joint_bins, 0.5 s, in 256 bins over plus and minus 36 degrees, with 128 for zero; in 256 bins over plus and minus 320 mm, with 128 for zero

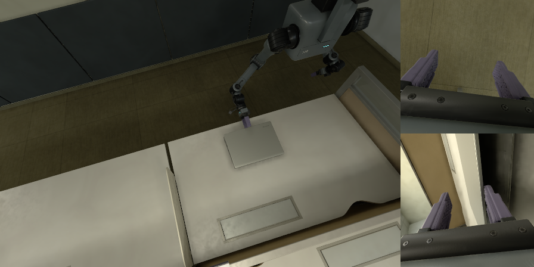R joints -33 -5 55 111 -55 0 -79, 296 -467 830, 94 1 -35, -35 -1 -94, 57. L joints -63 -2 8 130 16 -99 -23, -44 308 751, -52 0 -85, 0 100 0, 94. Torso joints 430. Base. Camera 863 -855 2000, -46 4 -89, 25 96 -9

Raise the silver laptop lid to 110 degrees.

130 129 132 144 124 118 143 151 128 128 128 128 128 128 128 255 128 128 128 128
